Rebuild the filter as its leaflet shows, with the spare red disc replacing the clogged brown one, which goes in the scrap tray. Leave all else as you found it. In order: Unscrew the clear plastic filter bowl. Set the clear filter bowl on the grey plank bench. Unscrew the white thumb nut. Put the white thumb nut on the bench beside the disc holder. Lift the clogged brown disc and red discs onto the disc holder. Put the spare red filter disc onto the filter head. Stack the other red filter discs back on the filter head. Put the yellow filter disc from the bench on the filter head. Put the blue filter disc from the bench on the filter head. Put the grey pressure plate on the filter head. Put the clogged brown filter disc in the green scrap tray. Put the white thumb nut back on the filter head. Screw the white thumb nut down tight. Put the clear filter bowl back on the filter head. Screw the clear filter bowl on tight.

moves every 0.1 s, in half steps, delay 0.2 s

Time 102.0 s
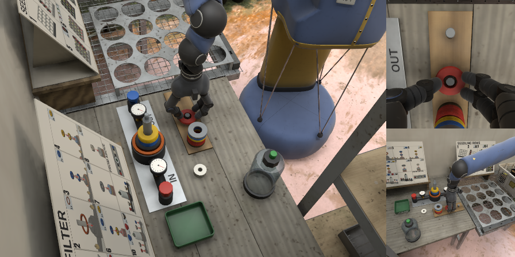C556 R508736425500600500596500529032t500473676i515528677m485528677e485611525

R502474504
R501454502
R500436500
R498416496
R493402490
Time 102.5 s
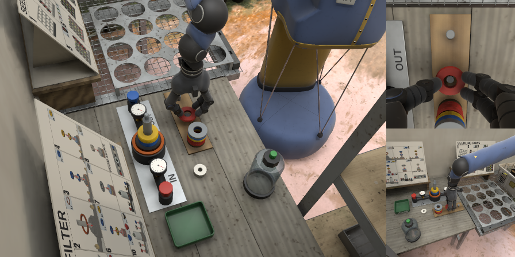C556 R508729425500600500596500529032t500473676i515528677m485528677e487607528

R485400483
R478402475
R467412467
R460418457
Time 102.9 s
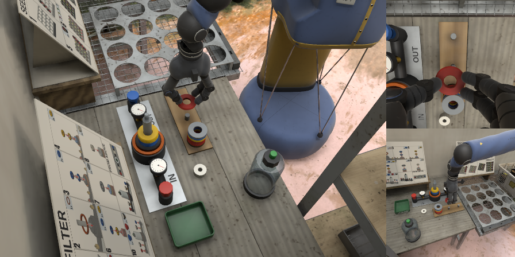C556 R506710422500600500596500529032t500473676i515528677m485528677e494597529

R451430449
R443442442
R439458437
R436470436
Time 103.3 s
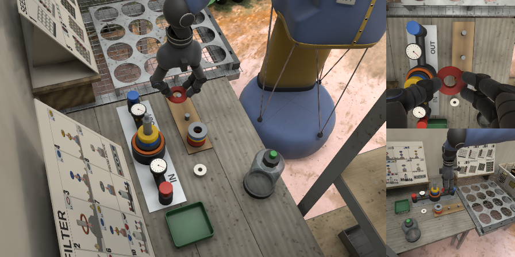C556 R496694412501600500596499529032t500473676i515528677m485528677e503589520

R441480442
R450488451
R467492467
R482496482
